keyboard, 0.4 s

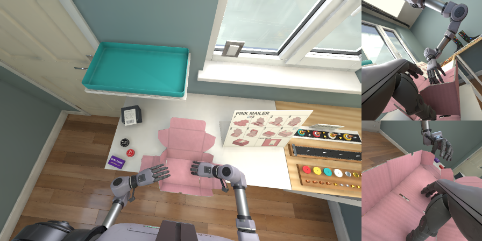R 131 850 -19, -2 100 2, -99 -2 10, 96, tips 15 -10 122, 26 105 124, 5 107 125, -16 106 122, -40 102 103. L -106 784 -35, 69 69 21, -66 72 -21, 90, tips 15 6 124, 25 -99 125, 5 -99 125, -15 -99 122, -38 -94 107. Base. Head 7 69. Camera 1644, 0 93 36, 100 0 0

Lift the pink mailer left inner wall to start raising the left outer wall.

R> x9 L> a76 r1 s31 i1 q5 l1 x1
